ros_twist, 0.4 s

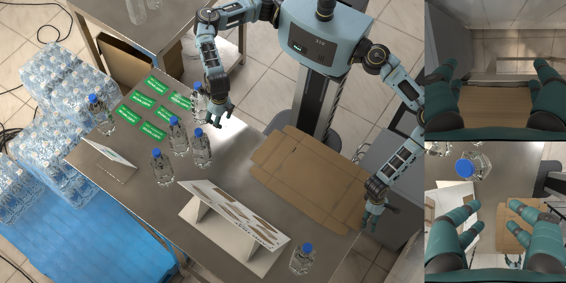R 541 -122 341, 1 0 -100, -100 2 -1, 39, tips 19 -28 131, 19 27 131, -19 26 131, -19 -26 131. L 405 527 18, 0 26 -96, 100 -4 -1, 110, tips 19 63 131, 19 -63 131, -19 -63 131, -19 64 131. Base. Camera 1237 438 1840, -35 -31 -88, -59 81 -5

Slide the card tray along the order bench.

right_twist: {linear: {x: -0.222, y: 0.134, z: -0.091}, angular: {x: 0.00, y: -0.01, z: 0.00}}
right_gripper: {position: 0.040}
right_thumb: {thumb_x: 0.000, thumb_y: 0.000, thumb_z: 0.000}
right_index: {index_x: 0.000, index_y: 0.000, index_z: 0.000}
right_middle: {middle_x: 0.000, middle_y: 0.000, middle_z: 0.000}
right_ring: {ring_x: 0.000, ring_y: 0.000, ring_z: 0.000}
left_twist: {linear: {x: -0.007, y: -0.122, z: 0.001}, angular: {x: 0.00, y: 0.00, z: 0.01}}
left_gripper: {position: 0.110}
left_thumb: {thumb_x: 0.000, thumb_y: 0.000, thumb_z: 0.000}
left_index: {index_x: 0.000, index_y: 0.000, index_z: 0.000}
left_middle: {middle_x: 0.000, middle_y: 0.000, middle_z: 0.000}
left_ring: {ring_x: 0.000, ring_y: 0.000, ring_z: 0.000}
cmd_vel: {linear: {x: 0.000, y: 0.000}, angular: {z: 0.000}}
